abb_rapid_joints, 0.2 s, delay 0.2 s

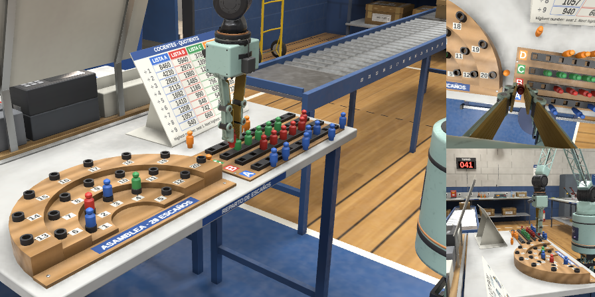R joints -29 32 124 -1 24 30, 572 294 952, 0 0 -100, 0 -100 0, 20. Torso joints 150. Base. Camera -308 1374 1487, 59 -71 -39, -76 -64 0
MoveAbsJ [-28.7,32.3,124.0,-0.8,23.7,29.6], vmax, fine, tool0;
g_MoveTo 20.4;
Set_torso [149.7];
Set_base [0.0,0.0,0.0];

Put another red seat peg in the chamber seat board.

MoveAbsJ [-36.0,34.4,116.2,0.0,29.6,36.0], vmax, fine, tool0;
g_MoveTo 10.9;
Set_base [-0.1,0.1,0.0];
